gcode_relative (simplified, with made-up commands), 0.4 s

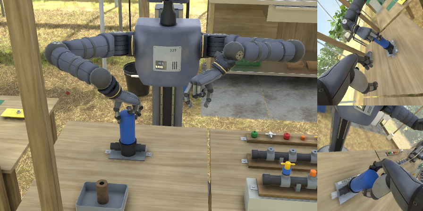R 484 -136 164, 0 -1 -100, -61 80 0, 50, tips 14 14 124, 25 79 125, 6 79 125, -9 40 62, -21 39 56. L 488 123 235, 28 -7 -96, -22 97 -14, 46, tips 15 -16 124, 24 -77 125, 6 -78 126, -10 -40 66, -21 -39 60. Base. Camera 1762 42 930, -87 -4 -49, -5 100 0

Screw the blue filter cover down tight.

T1 G91 G1 X0.3 Y-0.3 Z-0.1 A-0.2 B-0.3 C-45.5 S34.6
T1 M100 (index) 0.1 -1.0 0.0
T1 M100 (ring) 0.1 -0.1 -2.2
T1 M100 (little) 0.4 0.6 -2.8
T2 G91 G1 X0.0 Y0.0 Z0.0 A0.0 B0.0 C0.0 S46.4
